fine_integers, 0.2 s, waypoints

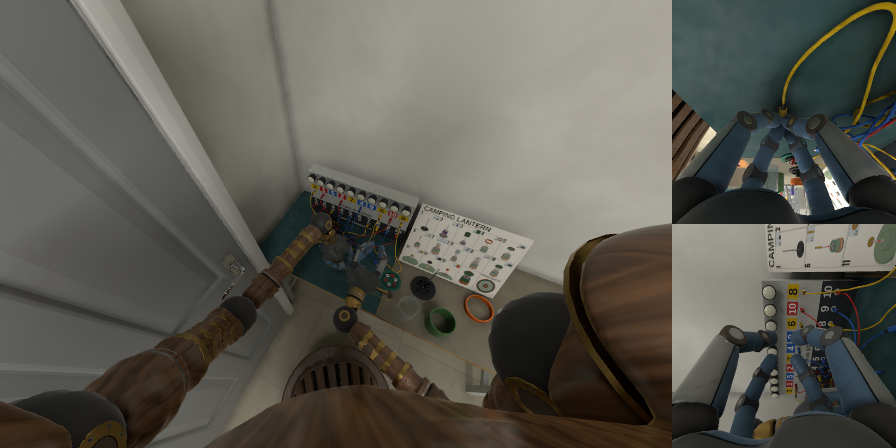R 496 -241 215, 81 -59 0, 42 57 -71, 35, tips 0 -27 179, 27 0 179, 0 28 179, -27 0 179. L 543 -133 28, -23 -30 -93, 96 7 -26, 0, tips 0 9 179, 15 -2 179, 2 -8 178, -10 -1 179. Base. Head -10 54. Camera 106 -14 983, 57 -11 -81, -18 -98 0
49590,-24139,21496,-1327,16765,-10957,3512,0,-2716,17923,2726,-34,17926,11,2756,17906,-2694,8,17873,54256,-13337,2766,20376,22812,-5958,0,0,884,17901,1515,-249,17936,182,-786,17833,-995,-67,17941,0,0,0,-1827,9484

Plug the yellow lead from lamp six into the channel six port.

49591,-24136,21503,-1327,16762,-10960,3519,0,-2718,17919,2742,-34,17924,21,2771,17904,-2706,8,17870,54254,-13376,3785,20377,22811,-5958,25,0,-752,16875,-806,8,16424,-4,1359,16397,1358,29,16404,-2,-4,-1,-1824,9468
